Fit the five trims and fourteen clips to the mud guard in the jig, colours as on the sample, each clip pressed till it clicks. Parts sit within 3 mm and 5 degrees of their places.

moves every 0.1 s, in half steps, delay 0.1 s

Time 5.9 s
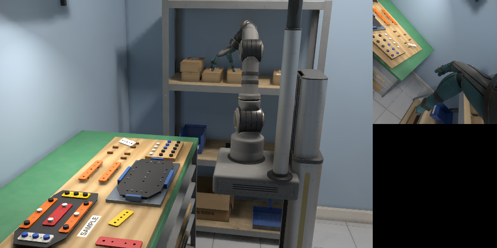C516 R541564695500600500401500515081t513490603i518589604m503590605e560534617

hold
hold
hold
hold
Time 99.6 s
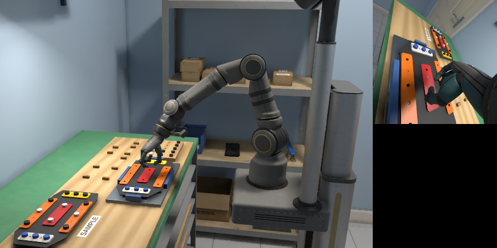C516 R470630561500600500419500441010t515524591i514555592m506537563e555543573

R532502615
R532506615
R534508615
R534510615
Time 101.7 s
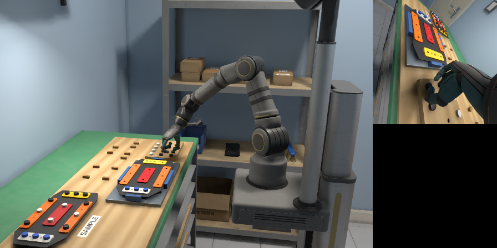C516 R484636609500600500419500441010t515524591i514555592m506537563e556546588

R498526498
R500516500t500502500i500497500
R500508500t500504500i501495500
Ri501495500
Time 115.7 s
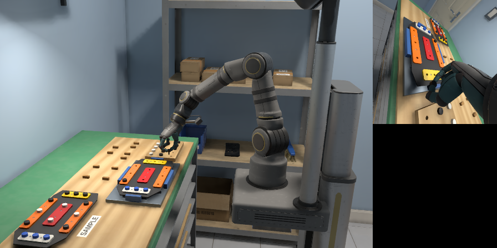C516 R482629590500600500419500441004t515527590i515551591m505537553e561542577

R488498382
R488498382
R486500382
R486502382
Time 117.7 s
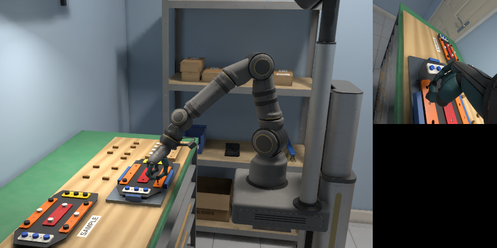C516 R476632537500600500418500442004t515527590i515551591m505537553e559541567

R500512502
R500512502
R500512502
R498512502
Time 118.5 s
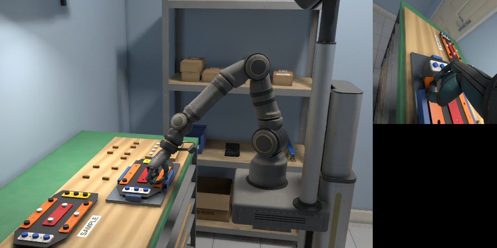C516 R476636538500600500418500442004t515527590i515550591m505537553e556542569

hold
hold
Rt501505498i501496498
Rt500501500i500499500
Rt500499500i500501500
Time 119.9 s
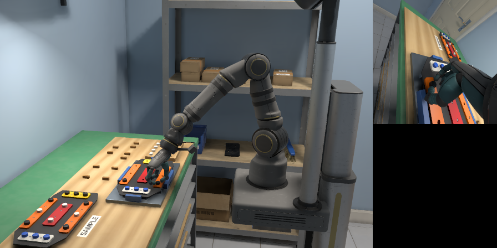C516 R476636538500600500418500442009t515523591i515554592m505536559e557542569

Ri501495500m500501502
R500498502i501495500
R500502502t500502500i501495500
Ri500495500
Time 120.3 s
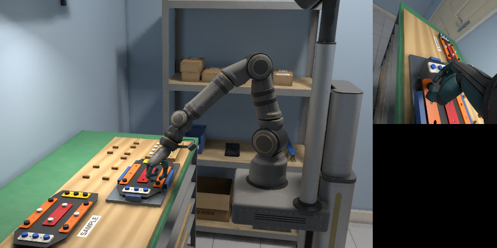C516 R476634537500600500418500442002t515528591i516549592m505536562e558541568

R500506502t500503500i500495499
R500510502t500504500
R500514502t500504500
R500516500t500504500
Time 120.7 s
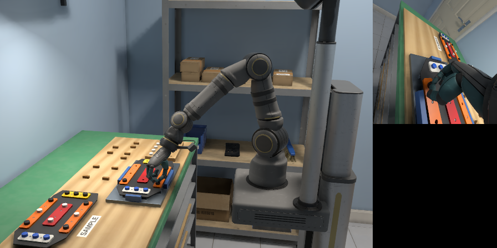C516 R476635538500600500418500442000t515531591i516543591m505537562e557542568

R500520500t500503500
R500524500t500503501
R500526500
R500526500
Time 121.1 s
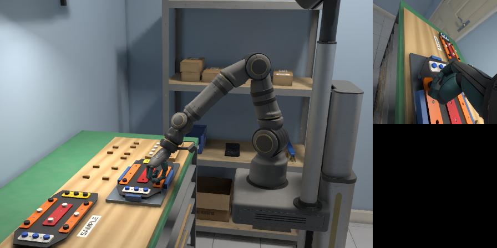C516 R476636538499600500418499442000t514534589i516543590m505537562e556542569

hold
hold
R500504500t500493502i498509502
R500486502t501487503i498516502
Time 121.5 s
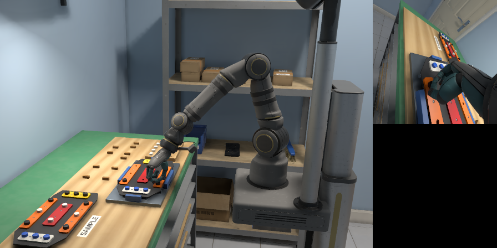C516 R476636538499600500418499442000t514534589i516543590m505537562e556542569

R497476518t501484503i498517502
R493472542t500489501
R486478574t500498499i500501500
R481484597t499503499i500497500
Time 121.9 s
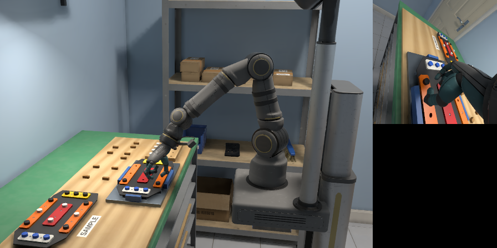C516 R475632542500600500418500442015t515520591i514559591m505537562e559541568

R480488611i500496500
R478490617t500502500
R478494621e484512549
R478498621
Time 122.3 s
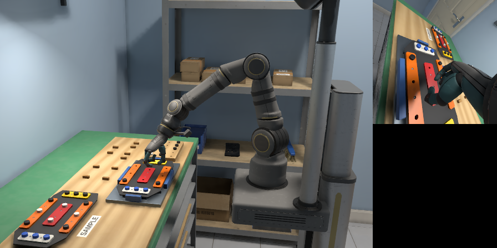C516 R472630562500600500419500442010t514523591i514556591m505537562e558542572

R478500621
R478502619
R478506621
R478510619
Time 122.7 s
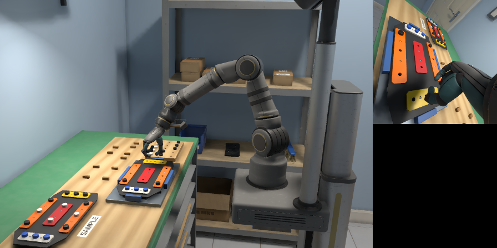C516 R468630584500600500419500442010t515524591i514556591m505537562e554545582

R480514617
R479516609
R483518595
R486520572
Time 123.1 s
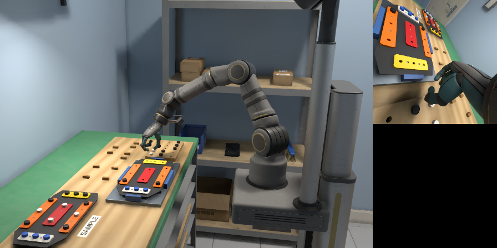C516 R464632605500600500419500442010t515524591i514556591m505537562e549551593

R491520542
R497516518
R498510504
hold
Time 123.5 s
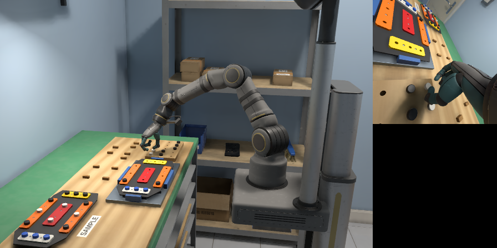C516 R463636612500600500419500442010t515524591i514556591m505537562e546556599

R500502498500498500500
hold
hold
R500514500
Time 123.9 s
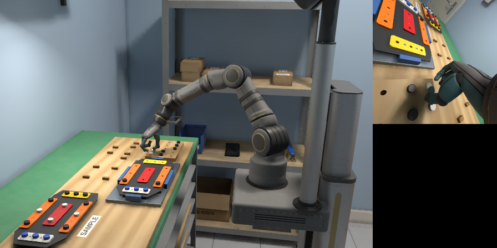C516 R463636612500600500419500441010t515524591i514556591m505537562e546556599

R500526498
R500526498
R498514500t500501500i500497500
R500506500t500503500i501495500
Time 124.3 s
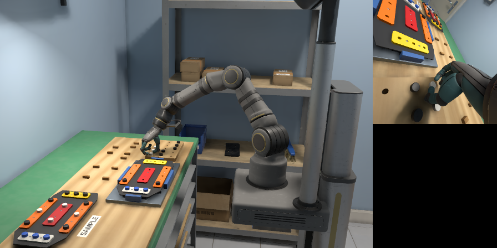C516 R463640612500600500419500441010t515524591i514555591m505537562e545558600

R500504500
R500502500t500503500i501495500
Rt500501500i500495500
Rt500500499i500498499
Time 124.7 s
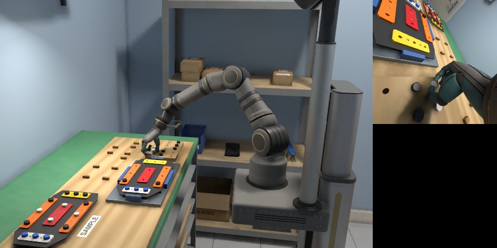C516 R463641612500600500419500441005t515526591i515551592m505537562e545558600

Rt500504497i500496497m500500497
Rt501507496i501494496
R500494500
R500466500t501508497i501493497m500500497
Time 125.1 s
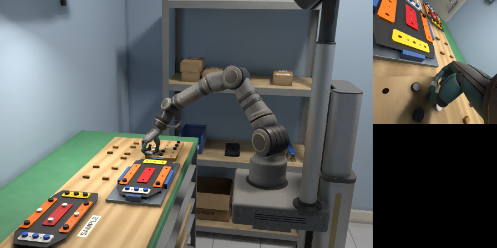C516 R463641612500600500419500441005t515526590i515550591m505537560e545558600

R500440494
R501438462m500500497
R500456426m500500497
R501474400
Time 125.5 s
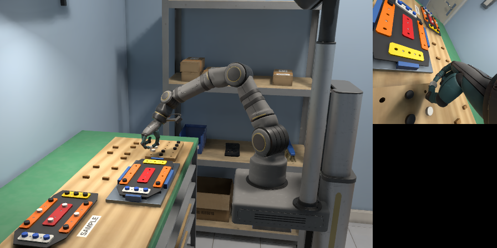C516 R463632608500600500419500441005t515526590i515550592m505537557e547555597

R500484390
R500490388500500500500m500500498
R500494388
R500496390
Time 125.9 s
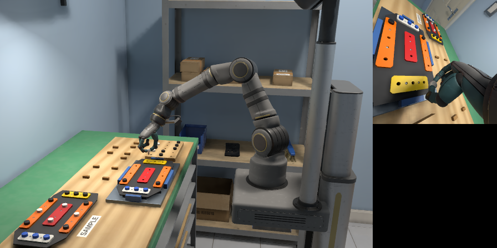C516 R463629588500600500419500441005t515526590i515550592m505537554e550549588

R500496390m500501499
R500498390
R500500390
R501502392
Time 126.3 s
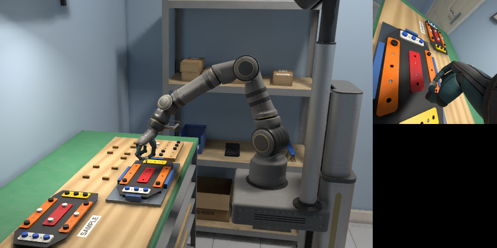C516 R463628568500600500419500442005t515526590i515550592m505538553e551545580

R501506398
R499508410
R500510428
R499512456
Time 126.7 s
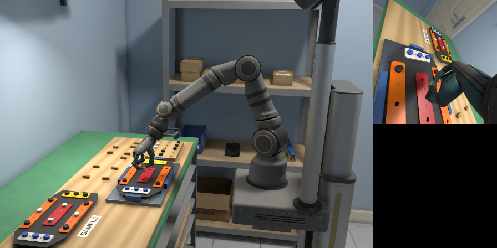C516 R463630550500600500419500442005t515526590i515550592m505538553e551545575

R499512482
R500510498
hold
hold
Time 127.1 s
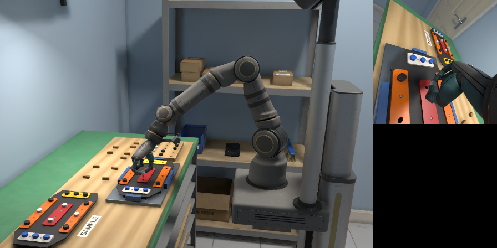C516 R463632546500600500419500441005t515526590i515550592m505538553e549545574

hold
hold
hold
R498498502
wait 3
R500502502
R498506502500500502500
R498510500i502492496
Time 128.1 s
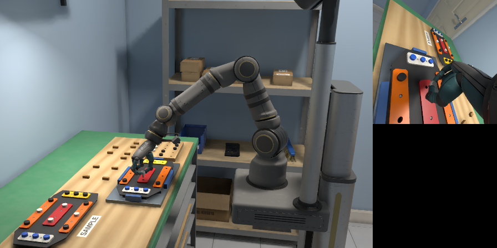C516 R463632546500600500419500441005t515526590i515550592m505538553e549545574

R498512500
R500512500
R500512502
R500512502
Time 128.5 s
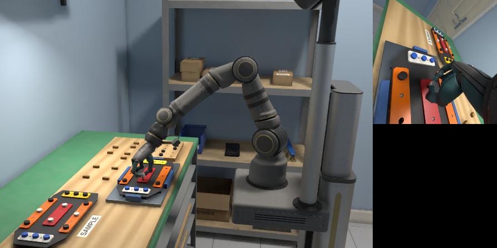C516 R462634546499600500419499441005t515526590i516550592m505538553e548546575

R500512502
R500510502
hold
hold
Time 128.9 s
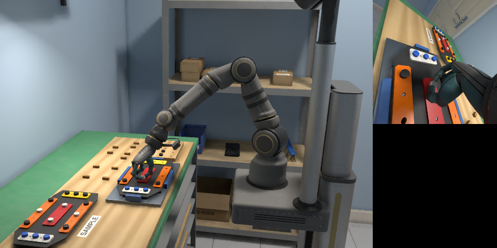C516 R463636546499600500419499441005t515526590i516550592m505538553e547546575

R498500502
hold
hold
Rt500505498i500495497
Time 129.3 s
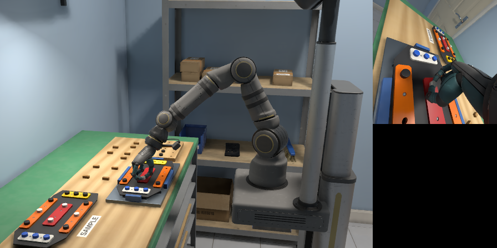C516 R463636546499600500419499441005t515526590i516550592m505538553e547546576

Rt500501500i500499500
Rt500499500i500501500
Rt500498500i500502500
Rt500498500i500502500
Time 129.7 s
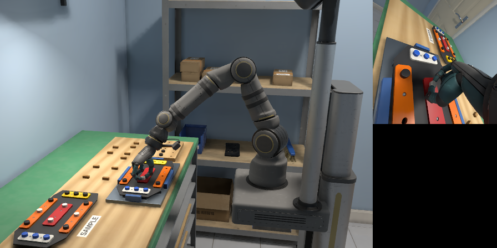C516 R463636546499600500419499441006t515525591i516550592m505538553e547546576

Rt499497500i500503500
hold
Rt499500500i499503500m500499504
R500496500m500500505
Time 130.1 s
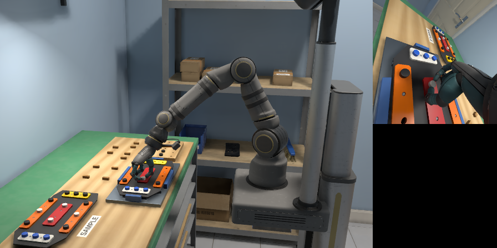C516 R462636546499600500419499441011t515522591i516553592m505538553e546546576

R500488500t500502500m500500505
R500482502t501504500i500495500m500500507
R500484502t501505500m500499505
Rt500504500i500495500
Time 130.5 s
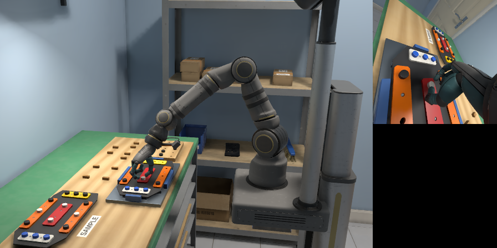C516 R462635546499600500419499441009t514524591i515554592m505537559e547546575

Rt500503500i500495500
Ri501495500
R500502502t500502500i501495500
R500506502t500503499i501495499
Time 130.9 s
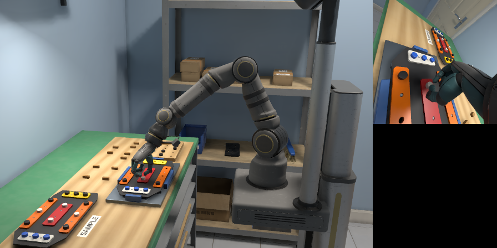C516 R462634546499600500419499441001t515528591i516547592m505536562e548546575

R500510500t500504499
R500514500t500504500
R500516500t500504500
R500518502
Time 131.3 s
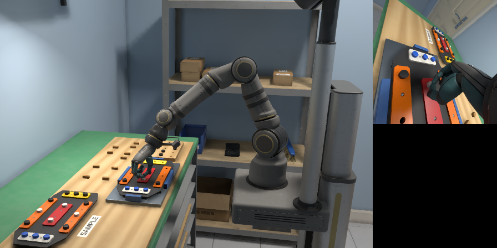C516 R462635546499600500419499442000t515532590i517542591m505536562e547546575

R500522502t500503501
R500524502
hold
hold
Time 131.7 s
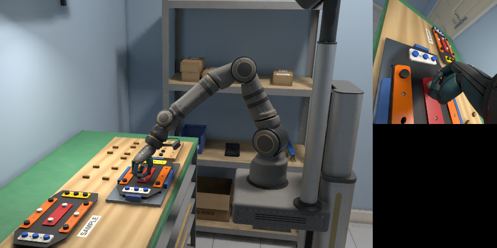C516 R463636546498600500419499442000t514534589i517543590m505536562e547546576

R498502500t500498501i499503502
R498484504t500491501i498512502
R499476520t500486503i497516502
R501472544t500490501i498510501
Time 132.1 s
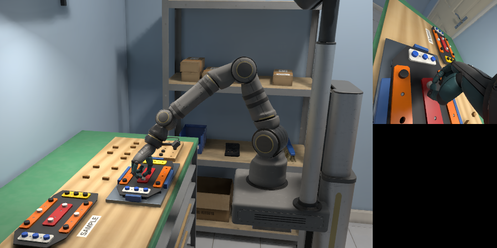C516 R462634546499600500419499441001t514529590i515550592m505536562e547546575

R502478574t500497500i499503500
R501482598
R502488614i500499500
R502492620
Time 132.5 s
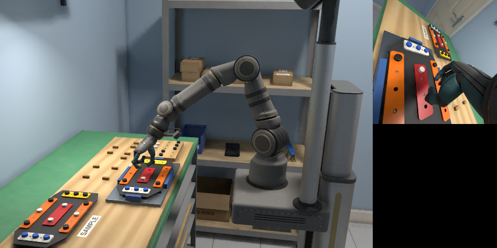C516 R463631560499600500419499441010t514523591i514556592m505536562e551545577

R502496622
R502498622
R502500622
R504502622
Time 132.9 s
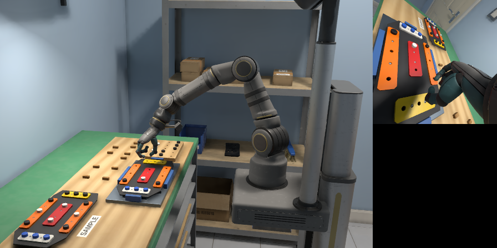C516 R463630582499600500419499441010t514524591i514556592m505536562e551547584

R504506622500500498500
R502508622
R502512620
R502516612
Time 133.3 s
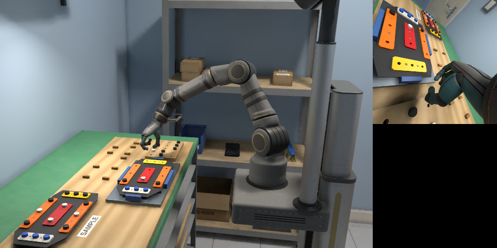C516 R464631604500600500419499441010t514524591i514556592m505536562e549551593

R503520594
R502522574
R501520544
R499516518
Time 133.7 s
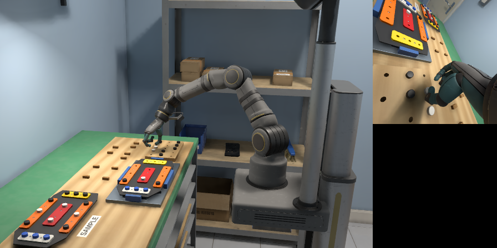C516 R465634621500600500419500441010t514524591i514556592m505536562e547558601

hold
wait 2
R500500500
hold
R500502500
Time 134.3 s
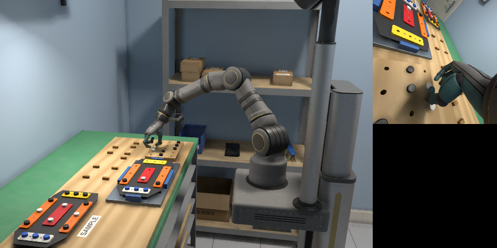C516 R465636622500600500419500441010t514524591i514556592m505536562e546559603

R498514500
R498528498
R500526498
R500516500t500502500i500497500
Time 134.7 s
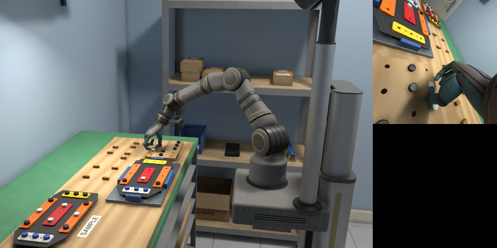C516 R465639622500600500419500441010t514524591i514556592m505536562e546560603

R500506500t501504500i501494500
R500504500
Rt500503500i501494500
Rt500499499i500498499
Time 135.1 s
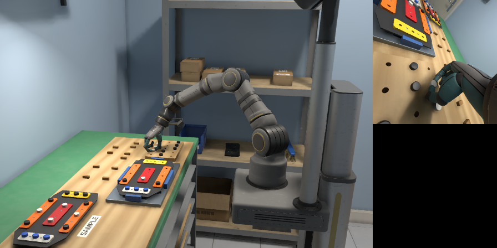C516 R465641622500600500419500441005t515526591i515551592m505536562e545561604

Rt500502498i501496497m500500499
Rt500505497i501494496m500500497
Rt501507497i501494497
R500494500t501508497i501493497m500500497
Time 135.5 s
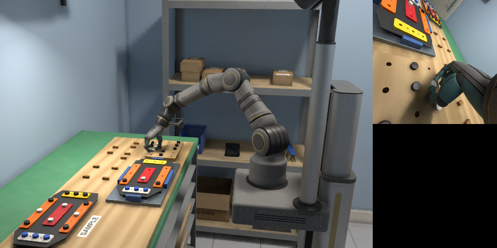C516 R465641622500600500419500441005t515526590i515550591m505536560e545561604

R500466500m500500497
R498438492i501492497
R489436456m500500497
R479454413
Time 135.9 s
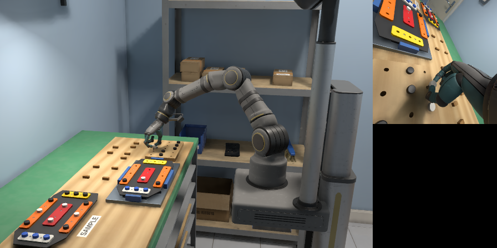C516 R465634621500600500419500441004t515526590i515550592m505536557e546559602

R472474381
R472484373m500500498
R472490371
R472494371
